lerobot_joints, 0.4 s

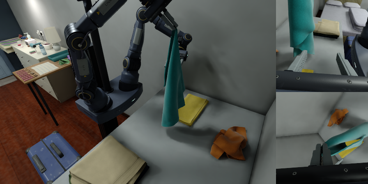R joints -38 25 22 47 -40 84 93, 485 39 1457, 62 30 -73, -50 -56 -66, 3. L joints -16 12 -45 103 47 89 -125, 397 209 1180, 9 -88 -47, -99 -10 0, 70. Torso joints 574. Base. Camera 798 -542 1600, -56 59 -58, 76 64 -8
{"right_j1.pos": -37.9, "right_j2.pos": 25.5, "right_j3.pos": 22.4, "right_j4.pos": 47.2, "right_j5.pos": -39.6, "right_j6.pos": 83.7, "right_j7.pos": 92.5, "right_grip.pos": 3, "left_j1.pos": -15.8, "left_j2.pos": 11.6, "left_j3.pos": -45.0, "left_j4.pos": 102.6, "left_j5.pos": 46.5, "left_j6.pos": 89.4, "left_j7.pos": -124.5, "left_grip.pos": 63, "t1.pos": 574.1, "forward.pos": 0.0, "left.pos": 0.0, "turn_left.pos": 0.0}

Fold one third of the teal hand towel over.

{"right_j1.pos": -37.8, "right_j2.pos": 25.2, "right_j3.pos": 23.8, "right_j4.pos": 46.5, "right_j5.pos": -40.6, "right_j6.pos": 86.9, "right_j7.pos": 76.9, "right_grip.pos": 5, "left_j1.pos": -15.8, "left_j2.pos": 11.6, "left_j3.pos": -45.0, "left_j4.pos": 102.6, "left_j5.pos": 46.5, "left_j6.pos": 89.4, "left_j7.pos": -124.5, "left_grip.pos": 63, "t1.pos": 574.1, "forward.pos": 0.0, "left.pos": 0.0, "turn_left.pos": 0.0}
